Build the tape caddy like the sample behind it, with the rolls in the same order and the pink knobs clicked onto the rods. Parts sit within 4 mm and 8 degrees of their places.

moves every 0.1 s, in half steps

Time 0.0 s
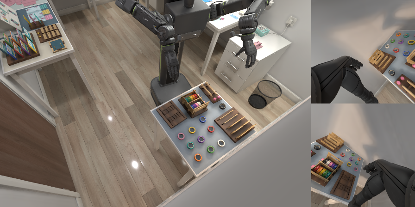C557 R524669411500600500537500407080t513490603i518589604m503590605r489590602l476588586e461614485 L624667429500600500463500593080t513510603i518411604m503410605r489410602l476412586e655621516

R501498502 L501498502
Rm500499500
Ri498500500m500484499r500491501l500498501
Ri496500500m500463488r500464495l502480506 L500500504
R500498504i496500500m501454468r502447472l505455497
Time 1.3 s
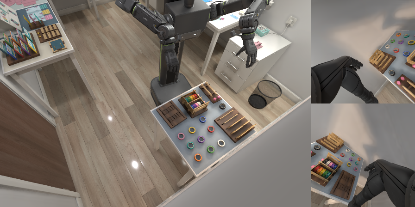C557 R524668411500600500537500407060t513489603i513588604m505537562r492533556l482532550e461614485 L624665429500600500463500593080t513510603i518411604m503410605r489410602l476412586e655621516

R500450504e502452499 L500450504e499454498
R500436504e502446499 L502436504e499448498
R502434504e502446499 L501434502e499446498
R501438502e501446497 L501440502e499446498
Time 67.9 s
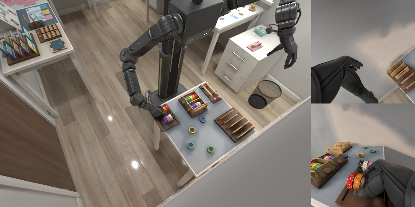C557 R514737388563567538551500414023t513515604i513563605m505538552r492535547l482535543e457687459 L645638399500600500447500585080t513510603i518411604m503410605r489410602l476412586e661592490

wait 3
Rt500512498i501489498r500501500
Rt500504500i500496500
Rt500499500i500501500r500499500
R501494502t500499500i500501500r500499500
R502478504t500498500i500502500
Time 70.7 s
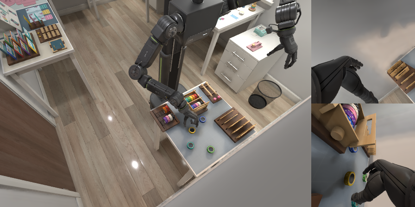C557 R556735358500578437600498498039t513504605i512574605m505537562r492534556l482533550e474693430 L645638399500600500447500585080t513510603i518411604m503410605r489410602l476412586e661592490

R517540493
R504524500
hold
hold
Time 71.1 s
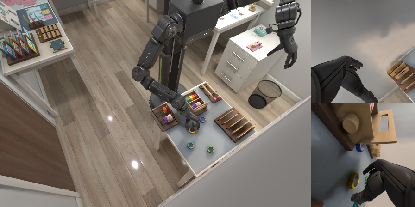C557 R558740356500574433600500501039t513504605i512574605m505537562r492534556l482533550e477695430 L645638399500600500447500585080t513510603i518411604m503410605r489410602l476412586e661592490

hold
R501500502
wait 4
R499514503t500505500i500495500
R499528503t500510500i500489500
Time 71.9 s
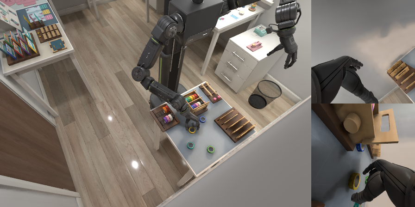C557 R558741356500574433600500501037t513505605i512573605m505537562r492534556l482533550e478695430 L645638399500600500447500585080t513510603i518411604m503410605r489410602l476412586e661592490

R501528502t500511500i500489500
R501516502t500510500i500495500
Rt500498500
Rt501501499i501493499m500500499r500500499
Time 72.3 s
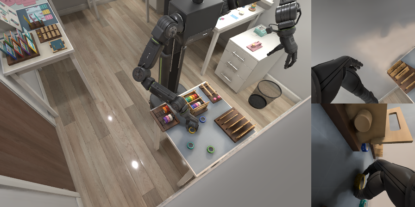C557 R558744356501574433600500501025t512513605i512565606m505537562r492534556l482533550e479696430 L645638399500600500447500585080t513510603i518411604m503410605r489410602l476412586e661592490

R499500503t502507499i502487498m500500497r500500497l500500498
R497496504t501514498i502485497l501500498
R490478507t501515498m500500497l501500498
R478456514t501517497i501486497m500500497r500500498l501500498
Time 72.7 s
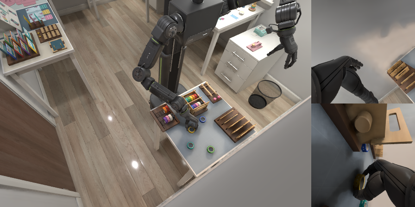C557 R558744357500574433600500501024t513512604i513561605m505537559r492534553l483533548e478696431 L645638399500600500447500585080t513510603i518411604m503410605r489410602l476412586e661592490

R453434527507502496500i501485497r500500498
R430424539516508492500m500500497r500500498l500500498e421442517
R420424542533514481500r500500498l500500498e413426514
R422434541549522472500
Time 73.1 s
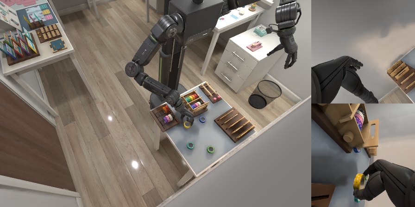C557 R548732362502579439600495497023t513513604i512562605m505537556r492534550l482533546e466687433 L645638399500600500447500585080t513510603i518411604m503410605r489410602l476412586e661592490

R430444534559526467500m500500498r500500498l500500498
R435452532565530464500
R438456528566530463500e446420505
R440462527566530463500m500501499r500501499l500501499e459442517
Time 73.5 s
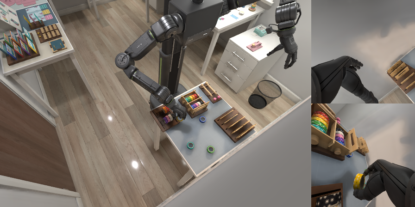C557 R537725369512595470595480476023t513513604i512562605m505537554r492534549l482533544e454673434 L645638399500600500447500585080t513510603i518411604m503410605r489410602l476412586e661592490

R441466526565530464500e471472531
R443472525565530464500
R443476525564530462500
R442482523565530461500r499501499l500501500
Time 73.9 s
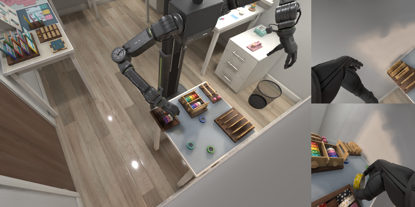C557 R528720374530595503584475452024t513513604i512562605m505538553r492535548l482534543e450670440 L645638399500600500447500585080t513510603i518411604m503410605r489410602l476412586e661592490

R442488523565530464500
R443494525565530464500
R446500526565530464500
R446508526566528463500e502516530
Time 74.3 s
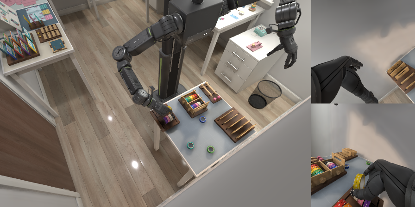C557 R519718378553580529568481429024t513513604i512562605m505538553r491535547l482535543e450674448 L645638399500600500447500585080t513510603i518411604m503410605r489410602l476412586e661592490

R448520525565528464500e506518524
R450534526561528466500e509522522
R457556522547522473500e517532516
R467570519529514482500e522536507
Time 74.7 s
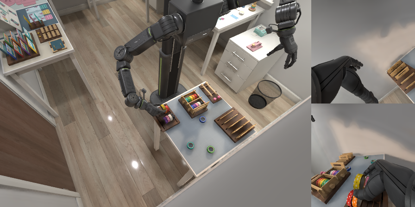C557 R511722383573554543553496415024t513513604i512562605m505538553r491535547l482535543e452678452 L645638399500600500447500585080t513510603i518411604m503410605r489410602l476412586e661592490

R482568514t500515497i503484496r500501500
R491552509
R498530505
hold
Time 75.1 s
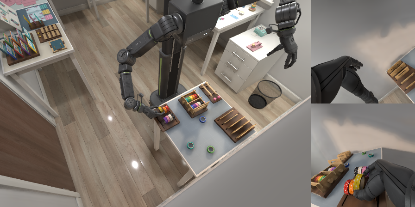C557 R508732384576548544550499414024t512513604i513561605m505538553r491536547l482535543e455683452 L645638399500600500447500585080t513510603i518411604m503410605r489410602l476412586e661592490

hold
hold
hold
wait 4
R506506503501502502500
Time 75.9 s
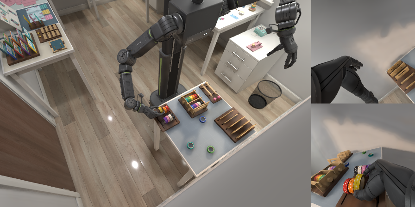C557 R508733384576549544550500414024t512513604i513561605m505538553r491536547l482535543e455683452 L645638399500600500447500585080t513510603i518411604m503410605r489410602l476412586e661592490

R513514504501504502500
R514518506
R507516505
R499510503t502516498i501485497
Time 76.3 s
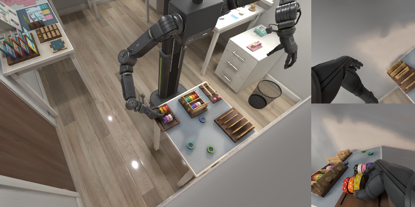C557 R510735385576549543549500413024t512513604i513561605m505538553r491536547l482535543e456685452 L645638399500600500447500585080t513510603i518411604m503410605r489410602l476412586e661592490

R496504500499500503500
R498502501493500513500
R504502503487500523500
R508502507482500530500
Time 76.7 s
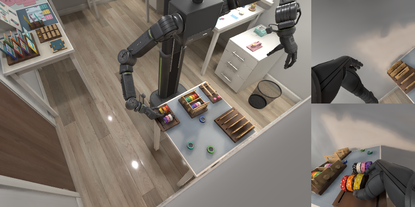C557 R510737384573554541549501413024t513513604i512562605m505538553r491536547l482535543e455684453 L645638399500600500447500585080t513510603i518411604m503410605r489410602l476412586e661592490

R511502508482500530500
R508502507486500521500
hold
hold
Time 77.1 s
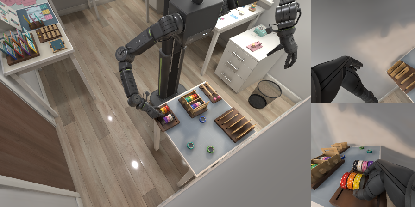C557 R511738385565567536549500413024t514513605i512562605m505538553r491536547l482535543e453680454 L645638399500600500447500585080t513510603i518411604m503410605r489410602l476412586e661592490

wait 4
R502500504
hold
Rt499516497
hold
hold
